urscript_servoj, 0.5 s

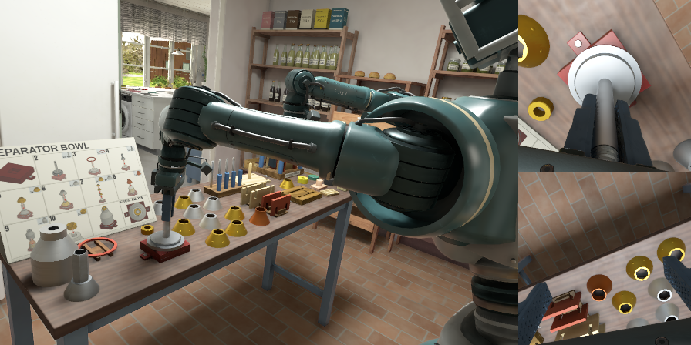R joints 98 10 -85 79 -83 98 -110, 477 12 256, 0 0 -100, 0 100 0, 110. L joints 96 34 -116 60 -77 73 -106, 595 305 104, 2 5 -100, -77 64 2, 18. Torso joints 350. Base. Camera -149 640 470, 73 -62 -28, -62 -78 10
servoj([1.7114, 0.1662, -1.4810, 1.3723, -1.4573, 1.7076, -1.9207]) # right
rq_move(0) # right
servoj([1.6761, 0.5949, -2.0279, 1.0548, -1.3466, 1.2739, -1.8458]) # left
rq_move(213) # left
set_torso([0.350])
set_base([0.000, 0.000, 0.0000])

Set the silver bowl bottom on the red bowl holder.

servoj([1.6760, 0.5963, -2.0267, 1.0551, -1.3475, 1.2734, -1.8475]) # left
rq_move(181) # left
set_base([0.000, 0.000, -0.0001])
